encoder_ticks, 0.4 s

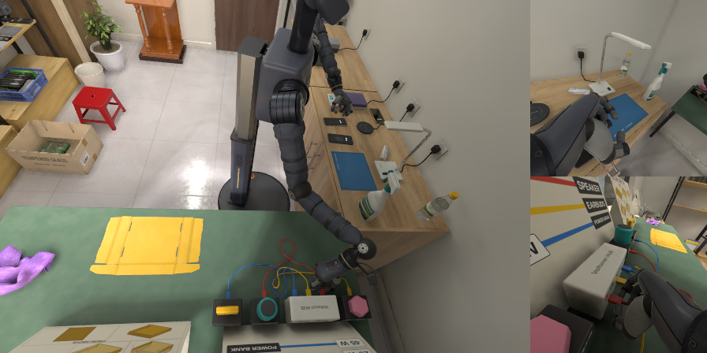R joints 22 15 36 77 -51 -103 121, 357 -643 31, 6 -45 -89, -96 -28 7, 3, tips 17 35 106, 18 60 108, 6 44 64, -10 41 57, -22 41 52. L joints 59 94 -100 139 -139 4 -100, 327 180 160, -9 -76 -64, -99 11 0, 13, tips 18 -27 106, 17 -67 108, 6 -44 74, -10 -40 66, -21 -39 60. Torso joints 776. Base. Camera 86 -864 917, -3 59 -81, 96 23 13
2296,2217,2460,2922,1466,878,3425,3,17,35,106,18,60,108,6,44,64,-10,41,57,-22,41,52,2715,3118,910,3632,471,2089,911,13,18,-27,106,17,-67,108,6,-44,74,-10,-40,66,-21,-39,60,776,0,0,2048

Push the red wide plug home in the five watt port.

2304,2225,2461,2902,1468,889,3429,0,20,53,95,22,41,96,6,45,63,-10,42,56,-21,41,51,2726,3115,901,3633,459,2094,924,13,17,-27,106,17,-67,107,6,-44,75,-10,-41,65,-21,-39,59,776,0,0,2048
